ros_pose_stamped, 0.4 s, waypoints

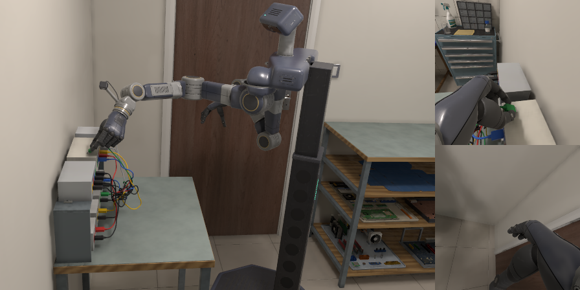R 390 -279 134, 0 0 -100, 100 0 0, 96, tips 15 -12 123, 21 106 124, 4 106 125, -13 107 122, -28 104 102. L 544 570 274, 52 38 -77, 58 -81 0, 3, tips 14 -35 125, 15 -63 126, 7 -44 63, -10 -43 57, -22 -42 52. Base. Camera -224 1760 834, 26 -90 -36, -95 -30 8
right_pose: {position: {x: 0.3902, y: -0.2788, z: 0.1336}, orientation: {x: -0.707, y: -0.707, z: -0.001, w: 0.000}}
right_gripper: {position: 0.0960}
right_thumb: {thumb_x: 0.0149, thumb_y: -0.0120, thumb_z: 0.1231}
right_index: {index_x: 0.0211, index_y: 0.1057, index_z: 0.1242}
right_middle: {middle_x: 0.0040, middle_y: 0.1063, middle_z: 0.1253}
right_ring: {ring_x: -0.0125, ring_y: 0.1067, ring_z: 0.1216}
right_little: {little_x: -0.0282, little_y: 0.1044, little_z: 0.1022}
left_pose: {position: {x: 0.5441, y: 0.5700, z: 0.2743}, orientation: {x: -0.894, y: -0.288, z: -0.325, w: 0.106}}
left_gripper: {position: 0.0033}
left_thumb: {thumb_x: 0.0144, thumb_y: -0.0353, thumb_z: 0.1245}
left_index: {index_x: 0.0152, index_y: -0.0627, index_z: 0.1257}
left_middle: {middle_x: 0.0065, middle_y: -0.0444, middle_z: 0.0631}
left_ring: {ring_x: -0.0103, ring_y: -0.0433, ring_z: 0.0567}
left_little: {little_x: -0.0217, little_y: -0.0416, little_z: 0.0516}
base: {forward: 0.0000, left: 0.0000, turn_left: 0.000}

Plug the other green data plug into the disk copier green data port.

right_pose: {position: {x: 0.3900, y: -0.2792, z: 0.1334}, orientation: {x: -0.707, y: -0.707, z: -0.002, w: 0.000}}
left_pose: {position: {x: 0.5434, y: 0.5686, z: 0.2700}, orientation: {x: -0.894, y: -0.288, z: -0.326, w: 0.106}}
left_gripper: {position: 0.0000}
left_thumb: {thumb_x: 0.0154, thumb_y: -0.0413, thumb_z: 0.1225}
left_index: {index_x: 0.0162, index_y: -0.0557, index_z: 0.1237}
left_middle: {middle_x: 0.0065, middle_y: -0.0444, middle_z: 0.0633}
left_ring: {ring_x: -0.0103, ring_y: -0.0423, ring_z: 0.0567}
left_little: {little_x: -0.0212, little_y: -0.0416, little_z: 0.0517}
base: {forward: -0.0001, left: 0.0000, turn_left: 0.000}
